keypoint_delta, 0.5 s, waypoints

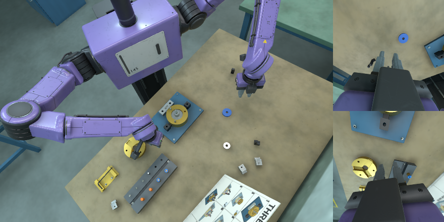R -171 800 224, 1 100 1, 95 0 -33, 26. L 219 764 415, 1 100 1, -100 1 2, 25. Base. Camera 898, -14 90 42, 99 15 0

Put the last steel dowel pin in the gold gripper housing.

R465531397507500512490500481 L500500500 B500500500
